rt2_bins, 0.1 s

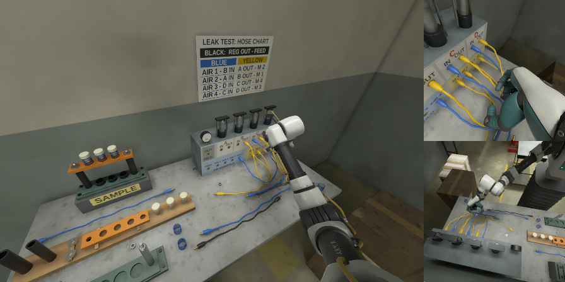R 536 -541 1037, 33 23 -92, 26 -95 -15, 19, tips 17 23 107, 17 70 108, 7 44 74, -10 40 66, -21 39 59. Base. Head -22 33. Camera 84 -39 1499, 76 -31 -56, -38 -93 0

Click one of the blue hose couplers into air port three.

0 123 134 123 128 129 148 205 128 128 128 128 128 128 128 128 128 128 128 128 128 128 128 128 128 128 128 128
